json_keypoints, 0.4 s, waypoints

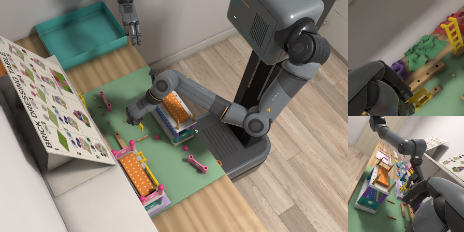R 428 -314 249, 10 32 -94, 27 90 34, 72, tips 17 2 124, 28 91 125, 6 91 125, -13 40 67. L 574 -1 170, 2 0 -100, -100 0 -2, 2, tips 17 -38 123, 24 -58 124, 6 -56 125, -14 -42 57. Base. Camera 860 647 1415, -29 -41 -86, -87 49 6
{"right": {"points": [416.4, -353.1, 361.5, 415.9, -355.7, 233.1, 440.9, -272.9, 264.2], "thumb": [16.5, 2.4, 123.7], "index": [27.6, 90.5, 124.9], "middle": [5.6, 91.1, 124.6], "ring": [-13.1, 40.1, 66.6]}, "left": {"points": [572.4, -1.1, 290.5, 563.1, -1.4, 170.3, 585.6, -1.4, 170.7], "thumb": [16.6, -38.1, 123.4], "index": [24.5, -57.9, 124.2], "middle": [5.6, -56.2, 124.9], "ring": [-13.5, -42.2, 56.5]}, "base": [0.0, 0.0, 0.000]}

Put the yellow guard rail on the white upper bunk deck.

{"right": {"points": [416.2, -354.0, 361.9, 415.6, -356.7, 233.4, 440.7, -273.7, 264.5], "thumb": [16.4, 2.5, 123.7], "index": [27.6, 90.7, 124.9], "middle": [5.6, 91.2, 124.7], "ring": [-13.2, 40.1, 66.1]}, "left": {"points": [488.6, 12.4, 327.9, 479.6, 12.5, 207.8, 499.6, 12.5, 207.9], "thumb": [19.5, -57.4, 115.9], "index": [23.5, -49.3, 121.7], "middle": [5.6, -45.6, 119.9], "ring": [-13.4, -42.4, 56.1]}}
